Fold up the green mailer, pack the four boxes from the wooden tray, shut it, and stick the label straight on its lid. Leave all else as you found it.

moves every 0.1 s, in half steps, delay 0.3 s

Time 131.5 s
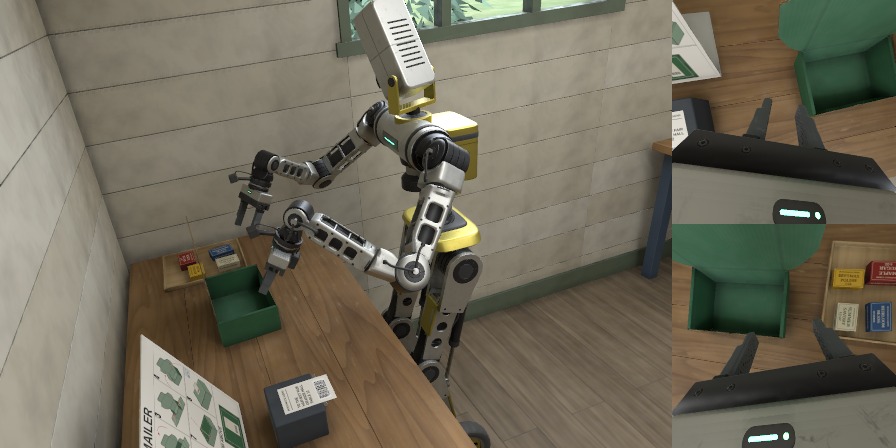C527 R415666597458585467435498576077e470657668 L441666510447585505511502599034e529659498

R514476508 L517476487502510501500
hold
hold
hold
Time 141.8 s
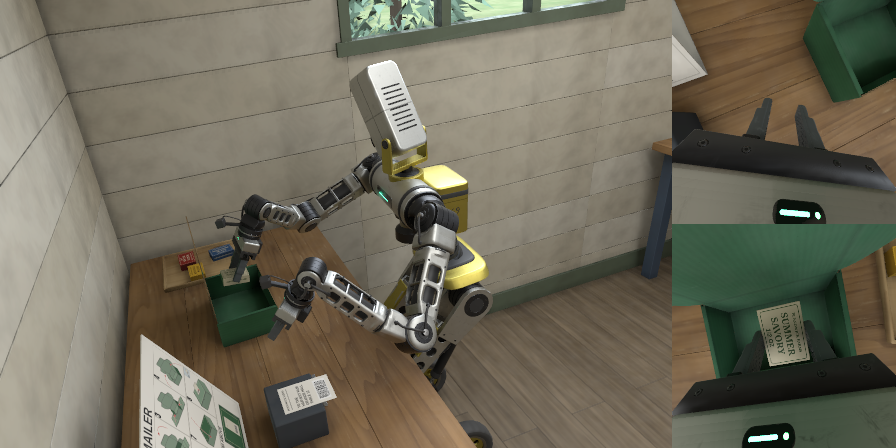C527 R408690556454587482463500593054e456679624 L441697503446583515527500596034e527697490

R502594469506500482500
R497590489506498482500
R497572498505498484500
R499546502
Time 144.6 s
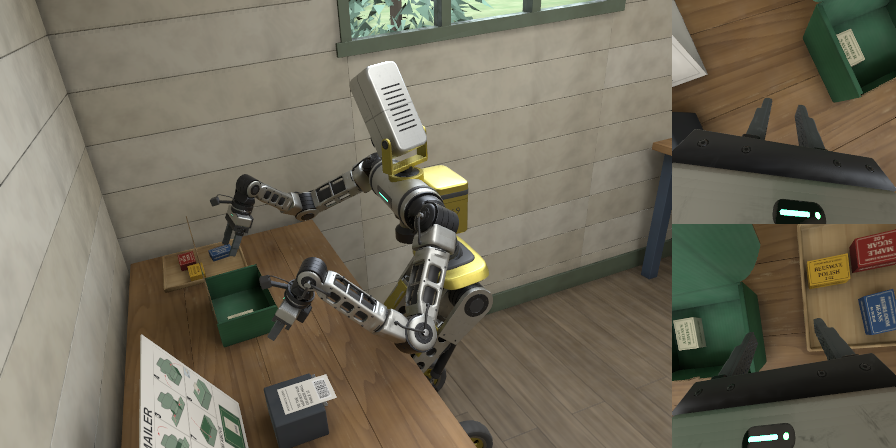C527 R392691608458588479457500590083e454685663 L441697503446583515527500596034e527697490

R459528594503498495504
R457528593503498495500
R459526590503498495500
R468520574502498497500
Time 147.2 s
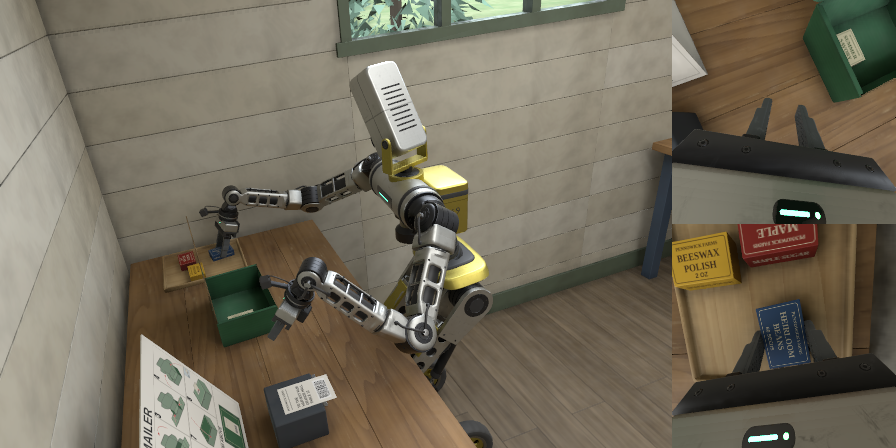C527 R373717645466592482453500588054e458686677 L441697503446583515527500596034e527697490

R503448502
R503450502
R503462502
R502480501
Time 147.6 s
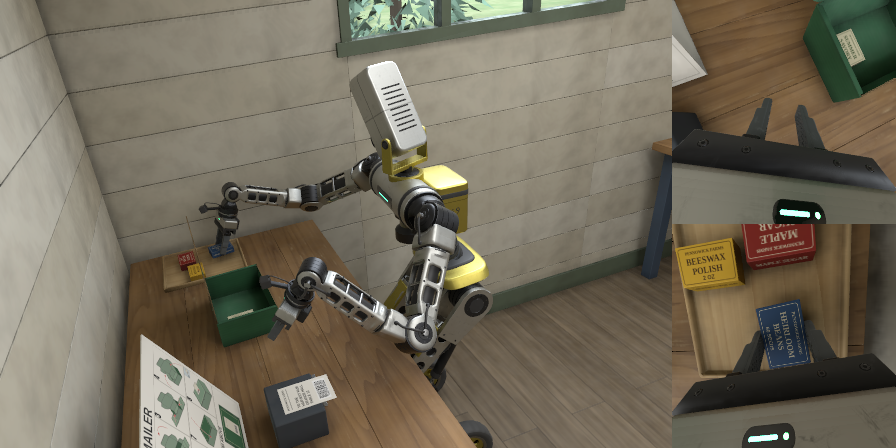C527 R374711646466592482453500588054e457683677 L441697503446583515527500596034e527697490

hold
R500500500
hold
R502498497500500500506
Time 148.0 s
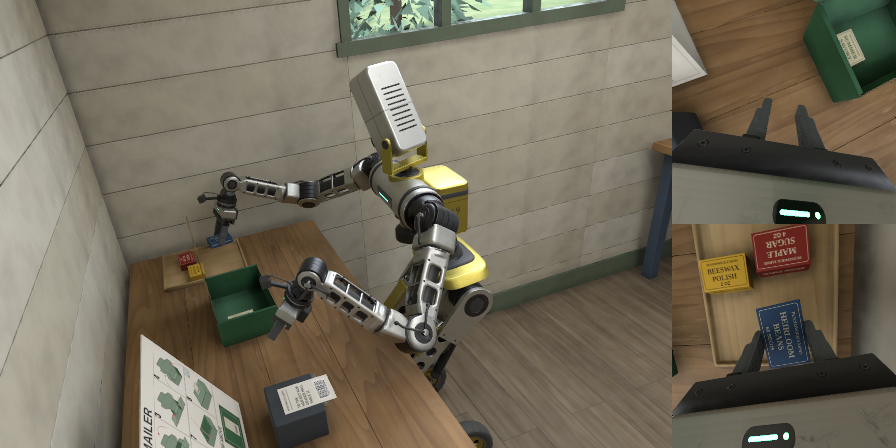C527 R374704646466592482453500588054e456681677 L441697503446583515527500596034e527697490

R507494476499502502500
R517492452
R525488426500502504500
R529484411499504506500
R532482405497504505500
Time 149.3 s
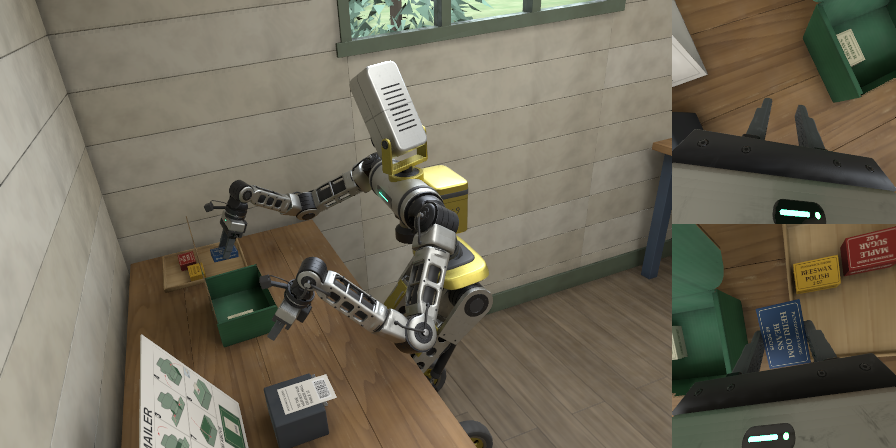C527 R389696603457589481459500591055e453686657 L441697503446583515527500596034e527697490

R530492406498504503500
R527518414499504497500
R523544425502502492500
R512574452505502487500
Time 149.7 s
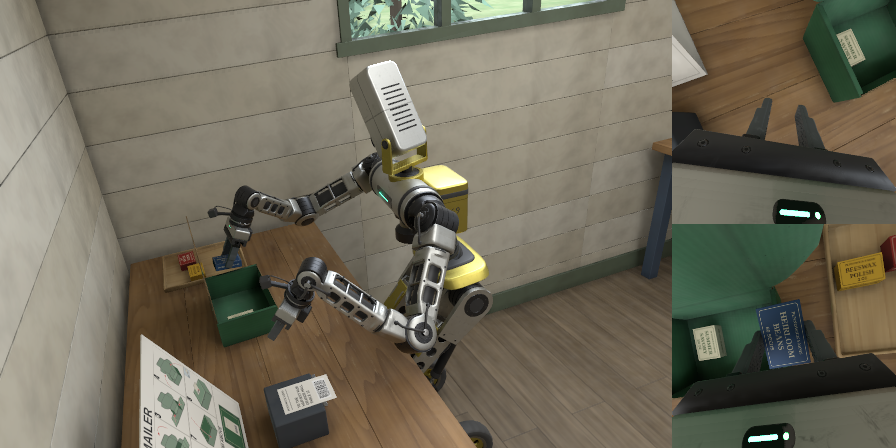C527 R396693582454587481461500592055e453684642 L441697503446583515527500596034e527697490

R503592476506500482500
R498586492506500482500
R497566498505500487500
R500540500
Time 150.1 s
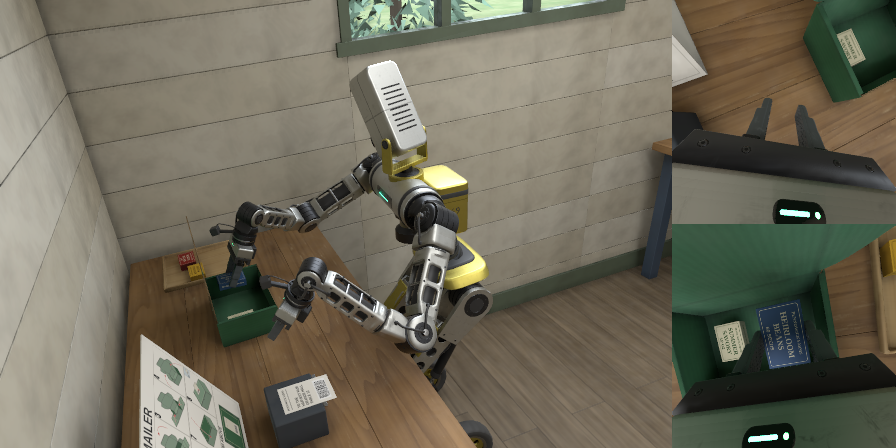C527 R400704568461591485463500593055e456685632 L441697502446583515527500596034e527697490

R502520501501500498513
R499508502
hold
R500500500
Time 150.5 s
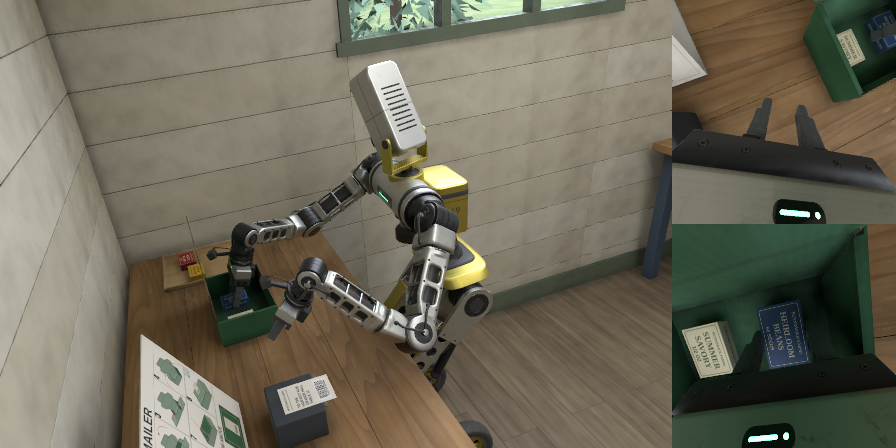C527 R400717568468594487463500593055e457687631 L441697503446583515527500596034e527697490

R500494500499500502500
R500472500498500508500
R497446501494500515500
R496420502490500524500
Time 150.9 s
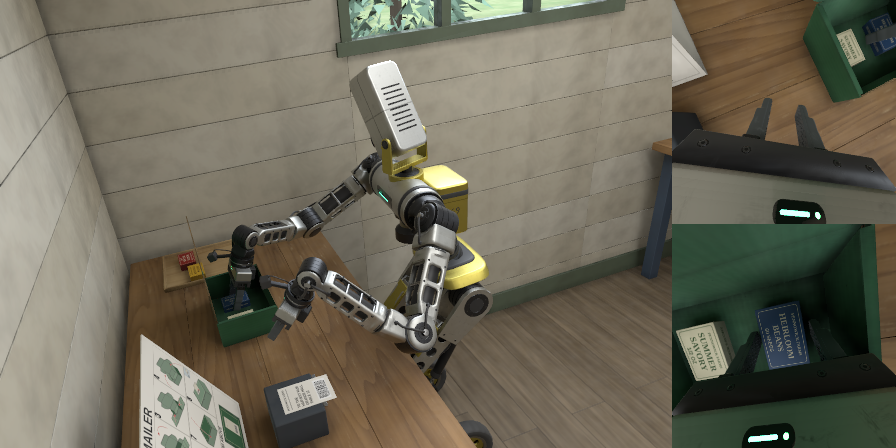C527 R400717568468594487463500593068e457687631 L441697503446583515527500596034e527697490

R495408513488500528505
R491414539491500523500e485494549
R487434566494500518507
R484460586
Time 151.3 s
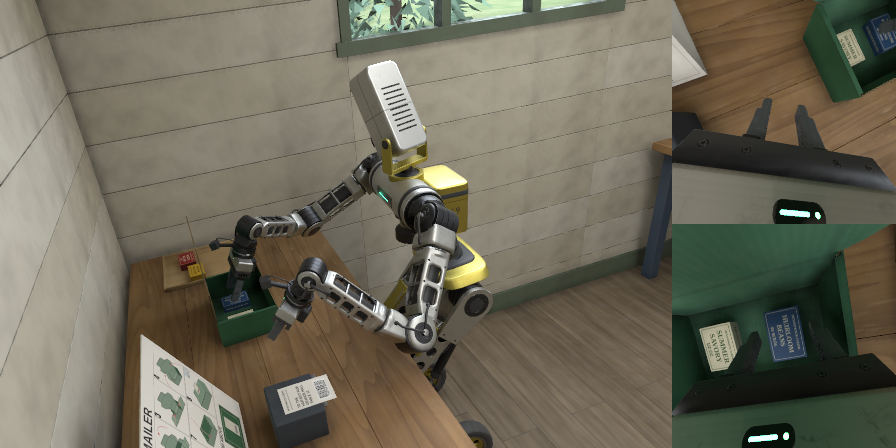C527 R399704568455588482463500593071e456687636 L441697503446583515527500596034e527697490

R484482595499498502506
R481490600
R479494599501500498508
R469498593501500498500
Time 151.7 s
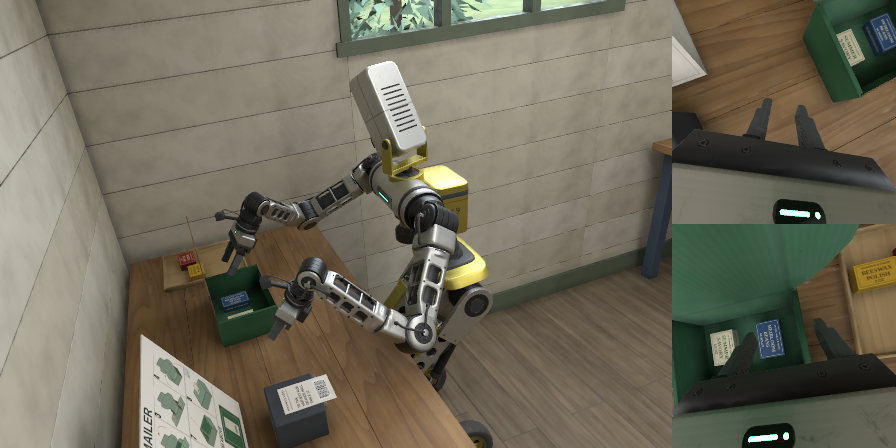C527 R396691583446582479463500593086e454687650 L441697503446583516527500596034e527697490

R453508584501498498507
R432518564
R415526545500500500506
R410532531500500500500
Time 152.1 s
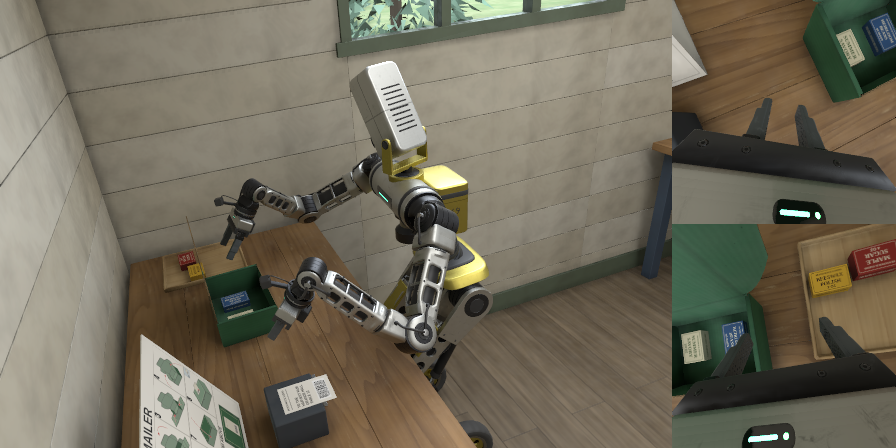C527 R390691604447582478462500593101e455688664 L441697503446583515527500596034e527697490

R411532522500500500503
R426526515
R447520511
R472510504
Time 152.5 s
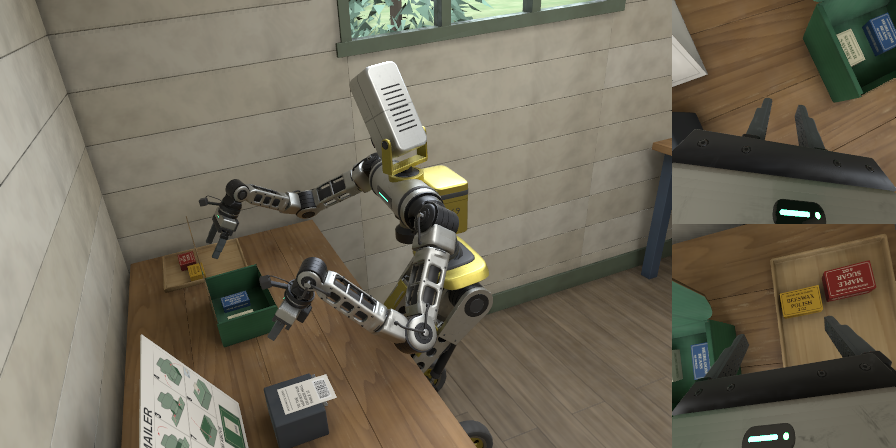C527 R372697614448583478461501592110e453683662 L441697503446583515527500596034e527697490

hold
hold
hold
R495520497500500500490
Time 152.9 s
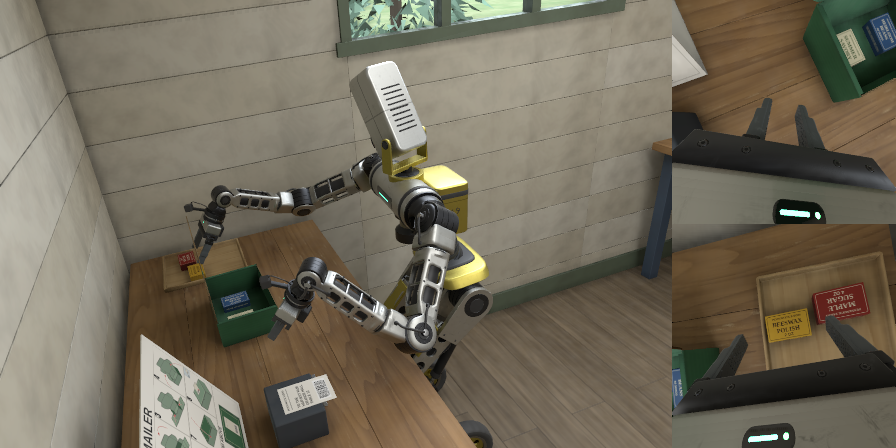C527 R362700616448583478461500592110e451680660 L441697503446583515527500596034e527697490

R490540497500502500482
R489554496500504500500
R487558495500506500500
R489548496
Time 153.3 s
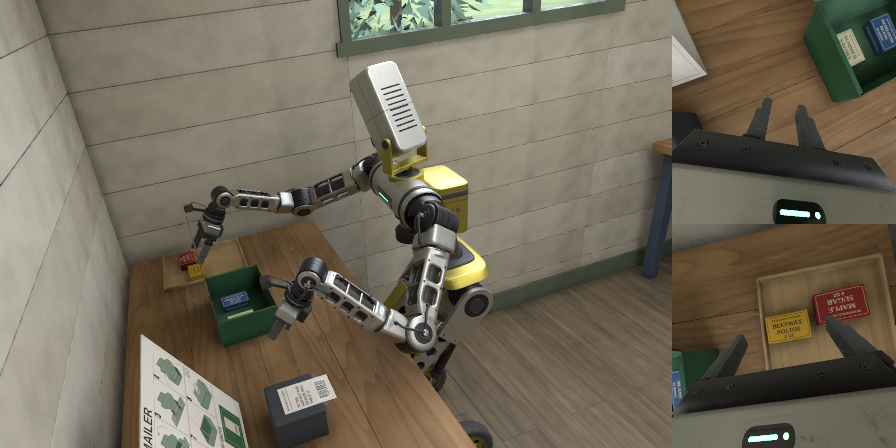C527 R362703616448582478462500592092e451681659 L441697503446583515527500596034e527697490

R492532498
R497516498
hold
hold
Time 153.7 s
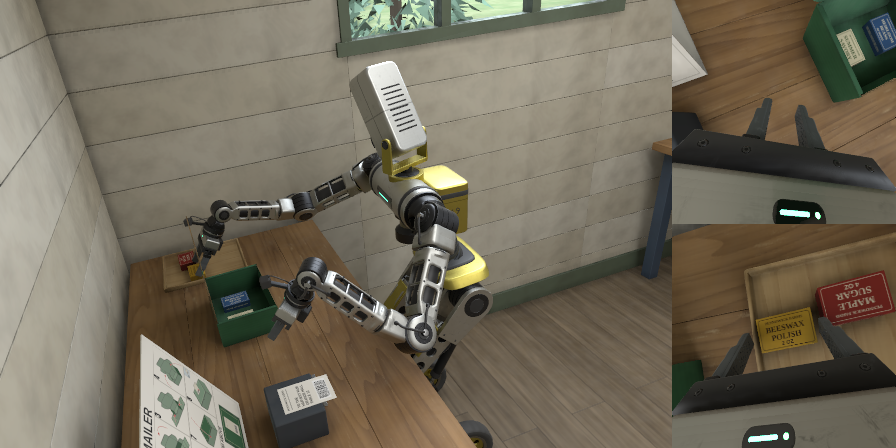C527 R359714615447582480464500593092e452684656 L441697503446583515527500596034e527697490

R500502500500500500460
R500502500500500500460
R499502502500500500460
R499502502500500500490
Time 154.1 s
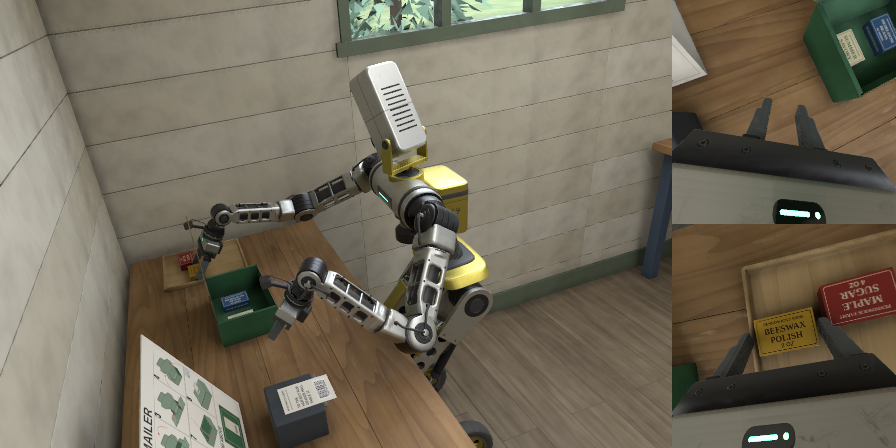C527 R359715614447582479464500593080e452684656 L441697503446583515527500596034e527697490

R499500502500500500490
R502492501501500498490
R502480501
R504460500
R506448501
R505450503
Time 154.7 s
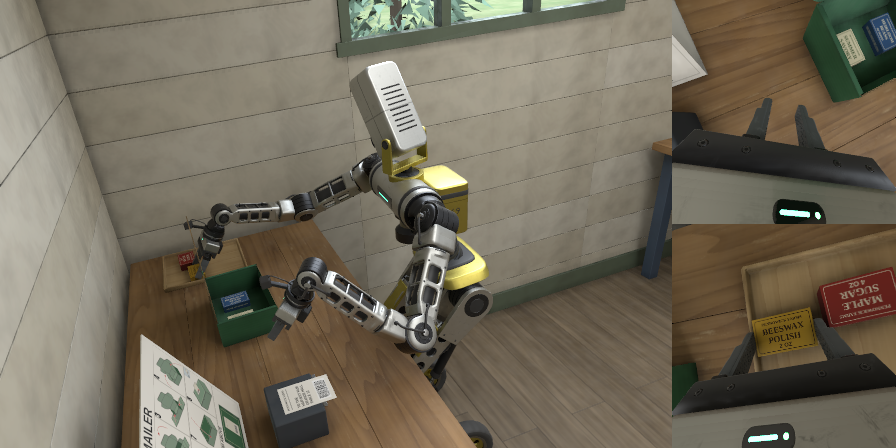C527 R359714615448583480464500593079e452683656 L441697503446583515527500596034e527697490

R503462502
R502478501
hold
hold
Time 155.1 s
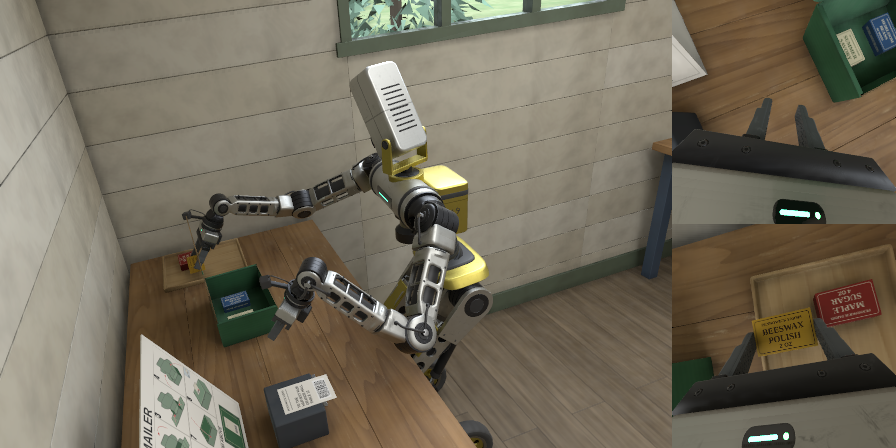C527 R360704615448583480464500593079e451680657 L441697503446583515527500596034e527697490

hold
R518480497499500502506
R537456496e504504525
R553436496e503498530
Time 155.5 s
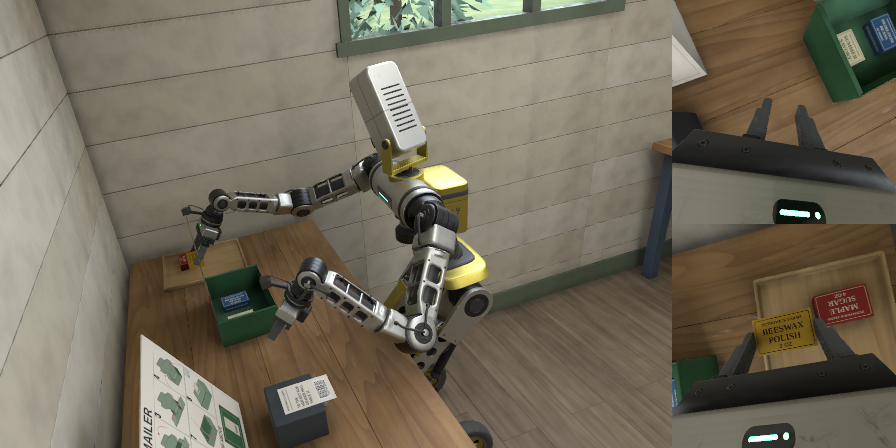C527 R360702615448583480464500593079e451680657 L441697503446583515527500596034e527697490

R564426494
R571424481
R572432468
R567452444500500500500
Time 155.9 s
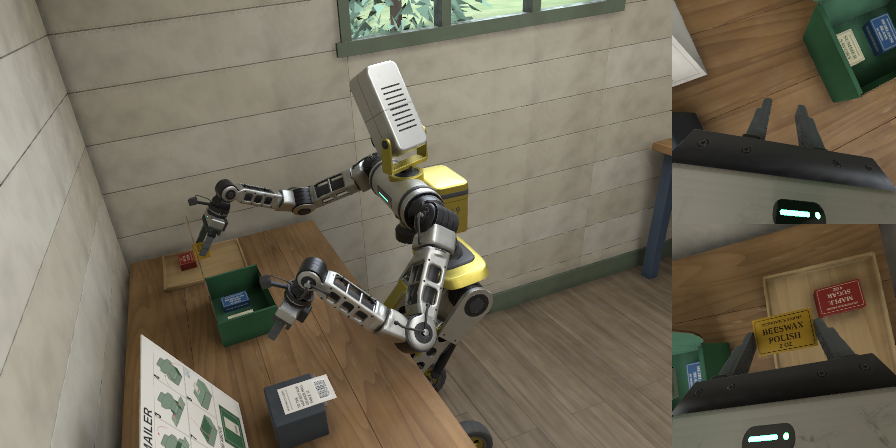C527 R371690614447582479464500593080e451680662 L441697503446583515527500596034e527697490

R562476423
R554498409
R545510404
R542516401500498500500
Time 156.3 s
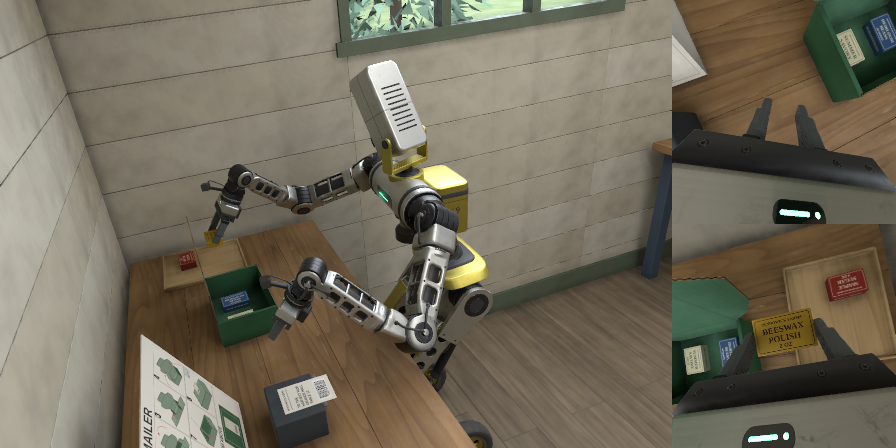C527 R386680603447582479464500593080e451680658 L441697503446583515527500596034e527697490

R542516401
R542516401
R539516402499500502500
R539518402
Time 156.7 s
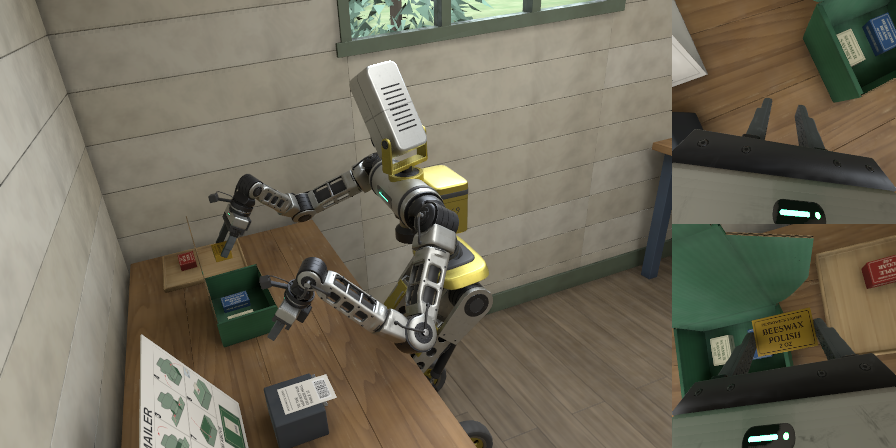C527 R395683582447582479464500593080e451681644 L441697503446583515527500596034e527697490

R541518403
R538526404
R534540411499498497500
R523564430500498496500
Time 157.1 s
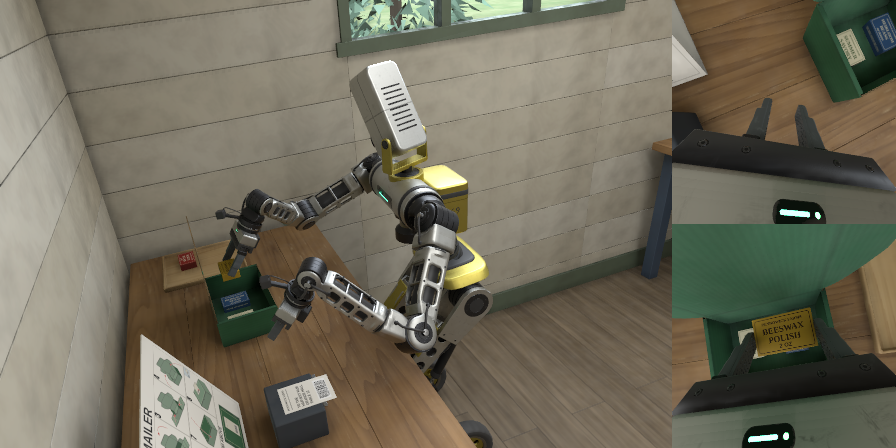C527 R404687560446582479464500593080e455680629 L441697503446583515527500596034e527697490

R510582451501500494500e520512470
R500582472502500492500
R497570489501498494500
R498544499
